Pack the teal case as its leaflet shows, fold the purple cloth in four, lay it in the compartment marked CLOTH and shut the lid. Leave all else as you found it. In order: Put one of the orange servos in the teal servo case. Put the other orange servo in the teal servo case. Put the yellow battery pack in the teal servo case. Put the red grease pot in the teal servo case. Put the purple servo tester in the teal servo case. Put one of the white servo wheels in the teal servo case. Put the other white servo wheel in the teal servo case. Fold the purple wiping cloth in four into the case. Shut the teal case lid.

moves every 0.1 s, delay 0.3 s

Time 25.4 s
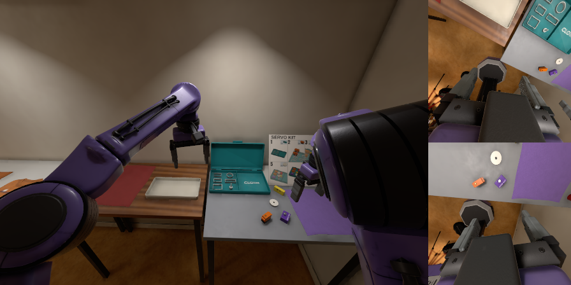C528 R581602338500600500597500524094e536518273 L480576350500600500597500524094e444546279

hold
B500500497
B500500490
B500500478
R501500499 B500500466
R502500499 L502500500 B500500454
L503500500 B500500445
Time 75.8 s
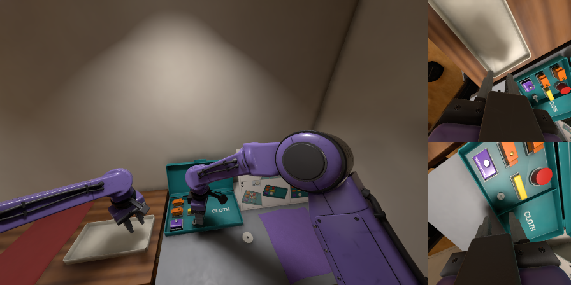C528 R493637341498600501523499597041e545530295 L427631329500600500560500580029e388553259

R586501494499540499500
R586500494499541499500
R586500494499541500500
R586500494499542500500
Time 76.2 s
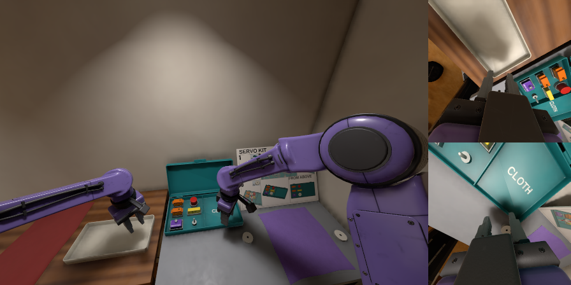C528 R519637340499600501558500581041e557523289 L427631329500600500560500580029e387553259

R586501494499542499500
R586501494499542499500
R586501494499541499500
R586500495500540499500
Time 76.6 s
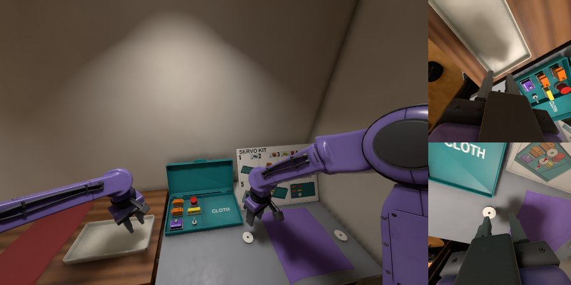C528 R546637338499600501587501548041e567520283 L427631329500600500560500580029e388553259

R587500495500539499500
R587500495500538499500
R587500494499536499500
R587500494499534499500
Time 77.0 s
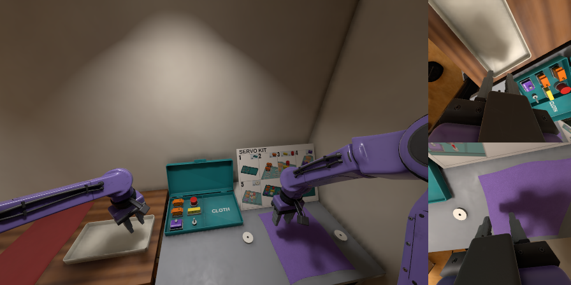C528 R572637337499600500600501506041e574520280 L427631329500600500560500580029e388553259

R587500494499531499500e530512500
R586501494500528499500e530515502
R582503494500525499500e525516508
R571509495500520499500e521518512
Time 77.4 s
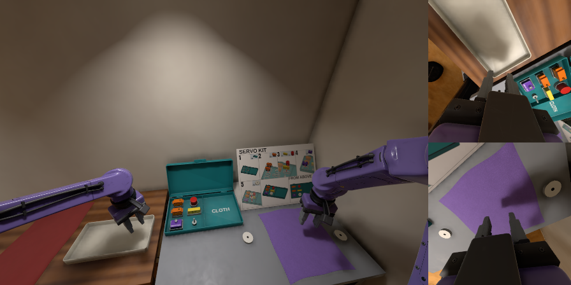C528 R599637335499600500595501468041e583522279 L427631329500600500560500580029e387553259

R555518496500515499500
R536522498500509499500
R520519499
hold
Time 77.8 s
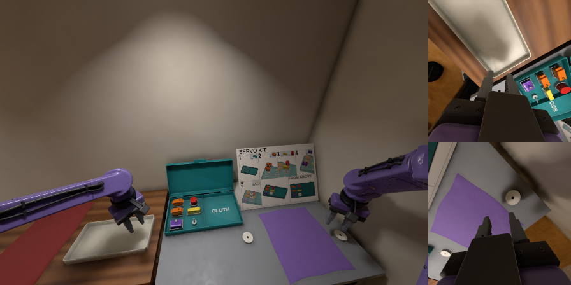C528 R623639334499600500583501445041e591528282 L427631329500600500560500580029e387553259

hold
R501501500
hold
hold
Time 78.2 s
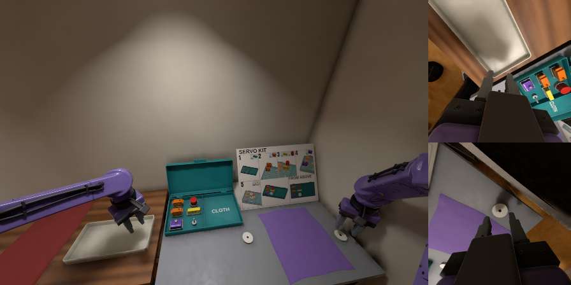C528 R630644333499600500580501440041e594531284 L427631329500600500560500580029e387553259

hold
R500512500499500500515
R500524500
R500533500
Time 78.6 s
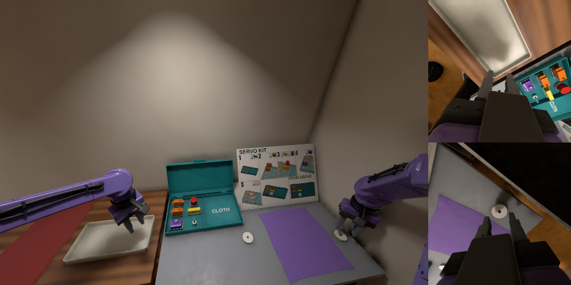C528 R630644333500600500580500440041e594531284 L427631329500600500560500580029e387553259

R500534500500500499500
R500524500
hold
hold
